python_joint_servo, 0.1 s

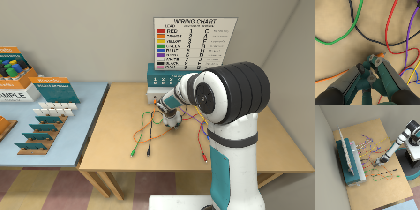R joints -18 24 117 -32 34 163, 556 86 854, 23 -24 -94, -49 -86 10, 18, tips 0 25 106, 11 -5 150, 8 13 150, 4 -10 126, 23 9 79. Torso joints 608. Base. Head 0 45. Camera 23 187 1557, 71 0 -71, 0 -100 0
arm.servo_j([-0.318, 0.413, 2.051, -0.552, 0.600, 2.840])
arm.gripper.move(0.018)
arm.move_thumb(0.000, 0.025, 0.106)
arm.move_index(0.011, -0.005, 0.150)
arm.move_middle(0.008, 0.013, 0.150)
arm.move_ring(0.004, -0.010, 0.126)
arm.move_little(0.023, 0.009, 0.079)
torso.move(0.608)
base.move(0.000, 0.000, 0.000)
head.move(0.001, 0.785)

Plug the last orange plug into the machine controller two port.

arm.servo_j([-0.318, 0.410, 2.050, -0.541, 0.601, 2.830])
arm.gripper.move(0.020)
arm.move_thumb(0.000, 0.028, 0.099)
arm.move_index(0.004, 0.003, 0.145)
arm.move_middle(0.007, 0.005, 0.147)
arm.move_ring(0.011, -0.016, 0.114)
arm.move_little(0.020, 0.007, 0.092)
